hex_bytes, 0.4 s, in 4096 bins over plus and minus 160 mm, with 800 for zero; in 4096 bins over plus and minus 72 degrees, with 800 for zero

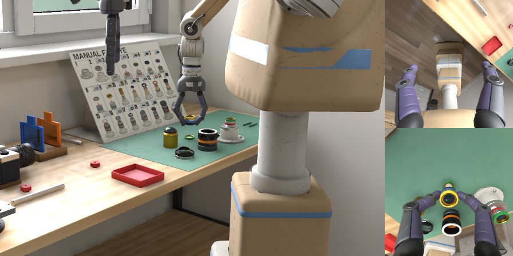R 7 487 1859, -1 100 0, 93 0 37, 29, tips 0 -23 145, 0 23 146. L -150 194 1186, 0 100 0, -5 0 100, 126, tips 0 75 146, 0 -74 147. Base. Camera 546, 1 26 96, 100 -3 0

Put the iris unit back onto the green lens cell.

7A08EE64D800800800E3F800800800800800800800800800800800800000800800800800800800800800800
